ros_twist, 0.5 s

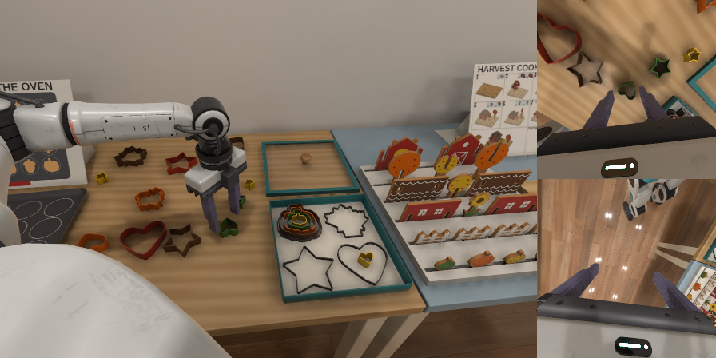R 300 -370 324, 0 0 -100, 56 83 0, 128. L 392 408 51, 0 0 -100, 100 7 0, 60. Base. Head 40 40. Camera 135 55 528, 58 49 -64, 65 -76 0

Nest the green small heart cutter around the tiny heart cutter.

right_twist: {linear: {x: 0.000, y: 0.000, z: 0.000}, angular: {x: 0.00, y: 0.00, z: 0.00}}
right_gripper: {position: 0.128}
left_twist: {linear: {x: 0.001, y: -0.001, z: -0.044}, angular: {x: -0.01, y: -0.01, z: 0.00}}
left_gripper: {position: 0.060}
cmd_vel: {linear: {x: 0.000, y: 0.000}, angular: {z: 0.000}}
head: {pan: 0.00, tilt: 0.00}
